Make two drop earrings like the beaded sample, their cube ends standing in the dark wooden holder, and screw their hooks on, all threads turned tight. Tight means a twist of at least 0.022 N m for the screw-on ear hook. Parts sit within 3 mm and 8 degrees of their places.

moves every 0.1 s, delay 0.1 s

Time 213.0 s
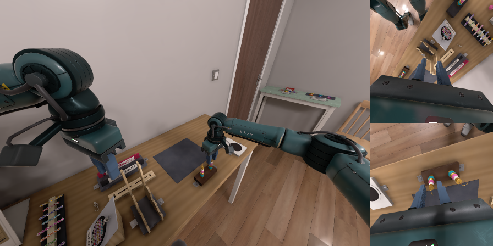C531 R531613353500600499423500436028e589554305 L456561298500600500410500543025e385524282

R500500500501500500480
hold
hold
hold
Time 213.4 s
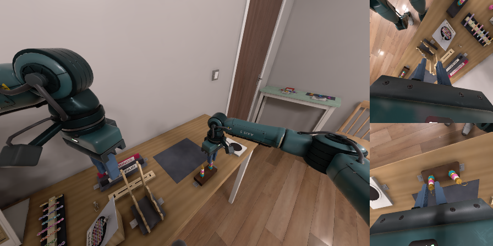C531 R531613354500600500423500436013e589554305 L456561298500600500410500543025e385524282

hold
hold
R500500500500512500500
R500500500500533500500
R500500500500548500500
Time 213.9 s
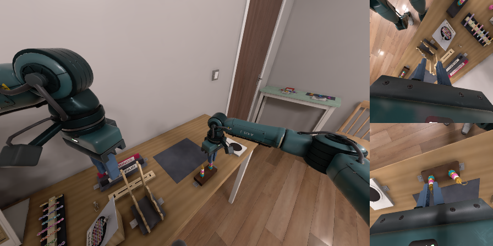C531 R531613354500600500419500442011e589554305 L456561298500600500410500543025e385524282

R500500500500553501500
R500500500500554501500
R501500500499553501500
R500500500500553500500
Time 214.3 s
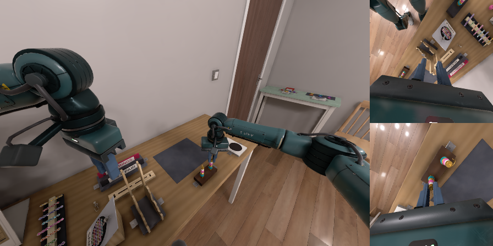C531 R532613354500600500401500514011e589555305 L456561298500600500410500543025e385524282

R500500500500554500500
R500500499500546500500
R500500499500531501500
R500500500500521501500
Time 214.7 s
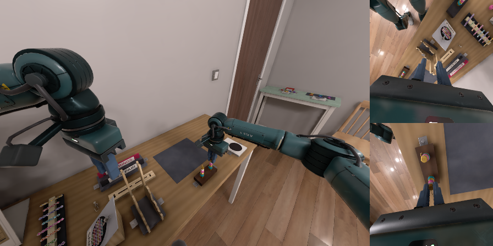C531 R532613354500600500438500578011e589557305 L456561298500600500410500543025e385524282

R500500500500518500500
R500500500500517500500
R500500500500517500500
R500500500500525500500
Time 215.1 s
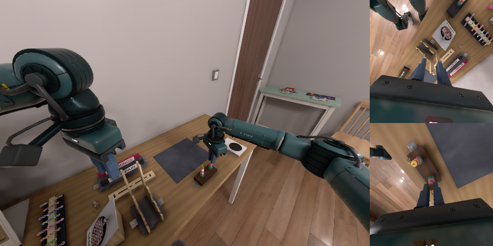C531 R532613353500600500463500593011e589557304 L456561298500600500410500543025e385524282

R500500500500540500500
R500500500500550501500
R500500500500553501500
R500500499500553500500
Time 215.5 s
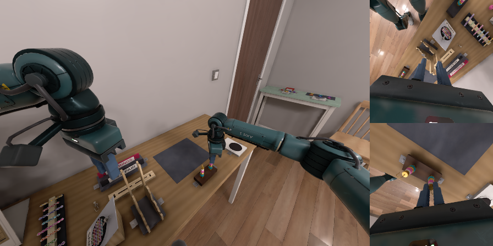C531 R532613353500600500517500598011e589558304 L456561298500600500410500543025e385524282

R499500500500552500500
R500500500500553500500
R500500500500554500500
R500500500500553500500
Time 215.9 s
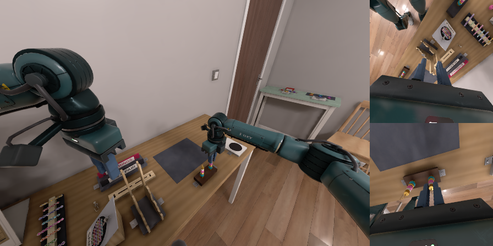C531 R532613353500600500577500564011e588560304 L456561298500600500410500543025e385524282

R500500500500553500500
R500500500500553500500
R500500500500554500500
R500500500500547500500
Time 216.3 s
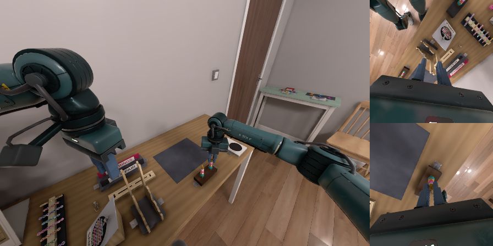C531 R532613353500600500598500480011e587563304 L456561298500600500410500543025e385524282

R500500500501536500500
R500500500500527500500
R500500500500525500500
R500500500500525500500
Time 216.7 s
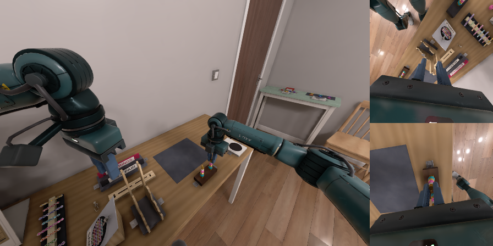C531 R532613353500600500570500429011e587565303 L456561298500600500410500543025e385524282

R500500500500524500500
R500500500500524500500
R500500500500524500500
R500500500500521500500
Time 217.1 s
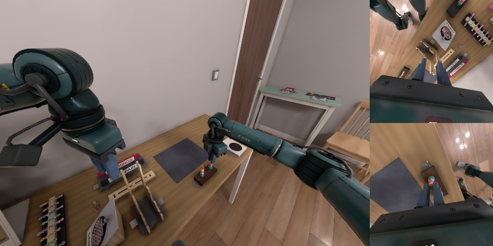C531 R532613353500600500540500408011e587566303 L456561298500600500410500543025e385524282

R500500500500514500500
R500500500500510500500
R500500500500508500500
R500500500500508500500
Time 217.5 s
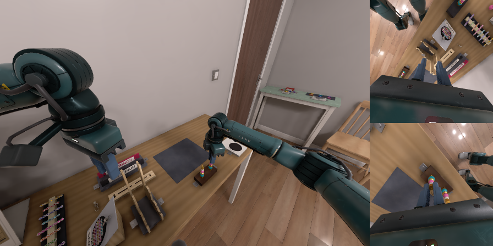C531 R531613353500600500518500402011e586567303 L456561298500600500410500543025e385524282

R500500500500508500500
R500500500500508500500
R500500500500508500500
R500500500500508500500
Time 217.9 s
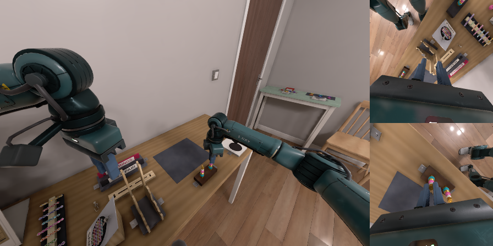C531 R532613353500600500504500400011e586567303 L456561298500600500410500543025e385524282

R500500500500508500500
R500500500500509500500
R500500500500498500500
hold
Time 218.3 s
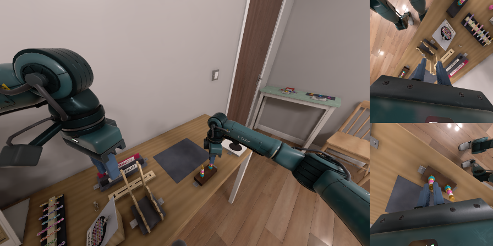C531 R531613353500600500492500400011e586568303 L456561298500600500410500543025e385524282

hold
hold
hold
R500500500500510500500
R500500500500518500500
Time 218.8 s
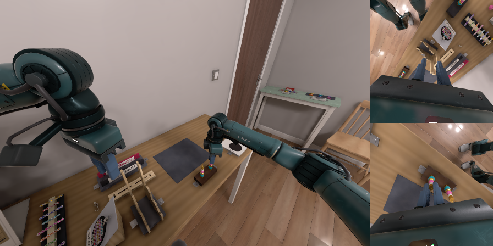C531 R531613353500600500497500400011e586568303 L456561298500600500410500543025e385524282

R500500500500513500500
hold
hold
R500500500500500500515
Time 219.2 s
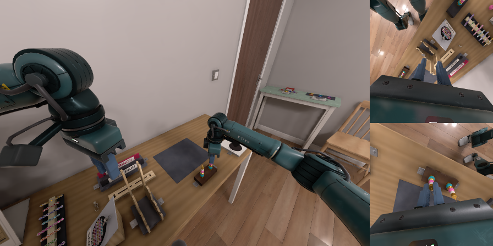C531 R531613353500600500480500402011e586568302 L456561298500600500410500543025e385524282

hold
hold
hold
R500499500
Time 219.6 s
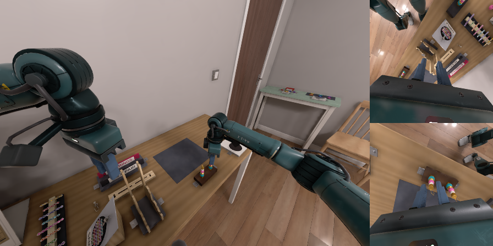C531 R531613354500600500480500402026e586568302 L456561298500600500410500543025e385524282

R500494500
R500487500
R501476498
R501466495500499500540
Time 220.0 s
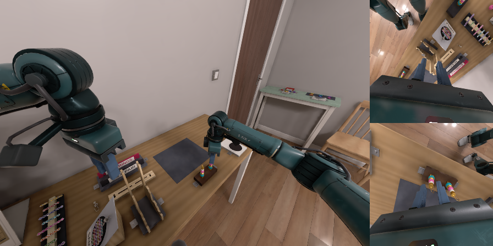C531 R532610353500600500480500402026e586567303 L456561298500600500410500543025e385524282

R502461488500492500540e510479502
R504461480500485500540e519469499
R506462475500482500533e522462497
R505465474499483500500e520462495
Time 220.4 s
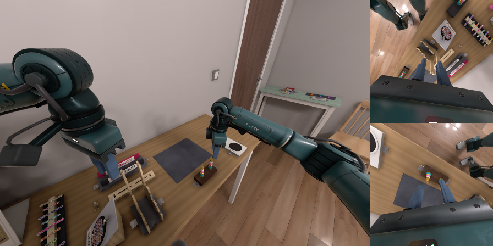C531 R533594348500600501492501400046e591557303 L456561298500600500410500543025e385524282

R504470477499486500500e515467495
R504477482499488500500e513474494
R503485488499492500500e508484496
R501490493499495500500e504489497
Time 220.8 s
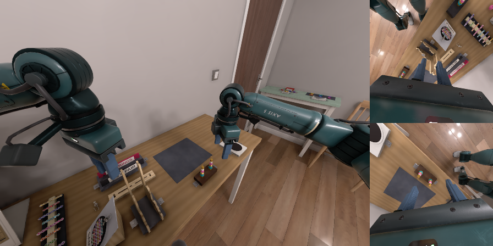C531 R535581338500600500514500401070e598543301 L456561298500600500410500543025e385524282

R501496497
hold
R500500500
hold
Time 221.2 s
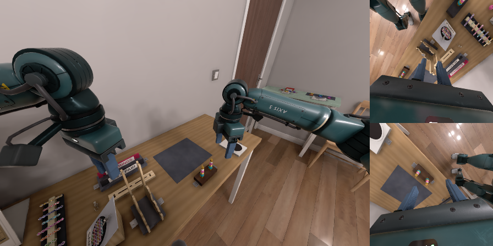C531 R535578336500600500518500402070e599540300 L456561298500600500410500543025e385524282

hold
hold
hold
hold
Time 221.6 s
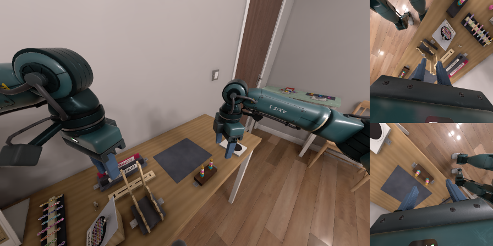C531 R535578336500600500518500402070e599540301 L456561298500600500410500543025e385524282

hold
hold
hold
hold
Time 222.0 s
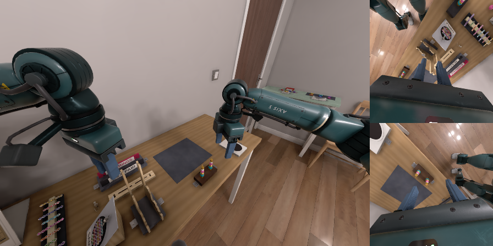C531 R535578336500600500518500402070e599540301 L456561298500600500410500543025e385524282

done
